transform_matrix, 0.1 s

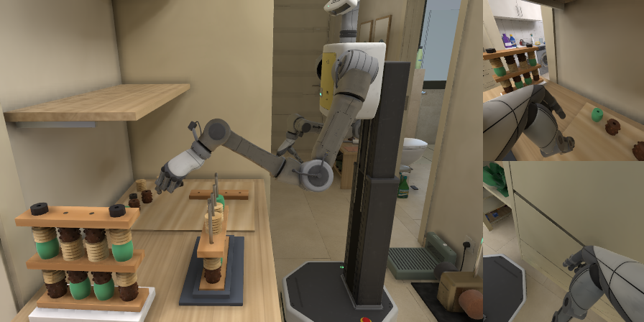R 223 -246 842, -38 0 -93, 93 2 -38, 104, tips 9 -10 133, 25 112 135, 7 113 135, -11 113 131. L 693 443 1016, 43 -33 -84, -56 -82 3, 24, tips 14 -23 134, 16 -78 136, 7 -47 80, -11 -43 71. Base. Camera 446 1361 1400, 2 -95 -31, -100 -2 -1
right matrix: -0.017 0.926 -0.377 0.223 1.000 0.016 -0.005 -0.246 0.002 -0.377 -0.926 0.842; gripper: 0.104; thumb: 0.009 -0.010 0.133; index: 0.025 0.112 0.135; middle: 0.007 0.113 0.135; ring: -0.011 0.113 0.131
left matrix: 0.706 -0.564 0.427 0.693 -0.461 -0.825 -0.328 0.443 0.538 0.035 -0.842 1.016; gripper: 0.024; thumb: 0.014 -0.023 0.134; index: 0.016 -0.078 0.136; middle: 0.007 -0.047 0.080; ring: -0.011 -0.043 0.071
base: 0.000 0.000 0.000

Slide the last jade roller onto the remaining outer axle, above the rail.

right matrix: -0.016 0.926 -0.377 0.223 1.000 0.016 -0.005 -0.246 0.001 -0.377 -0.926 0.842
left matrix: 0.671 -0.614 0.415 0.750 -0.500 -0.789 -0.358 0.436 0.547 0.032 -0.836 1.003
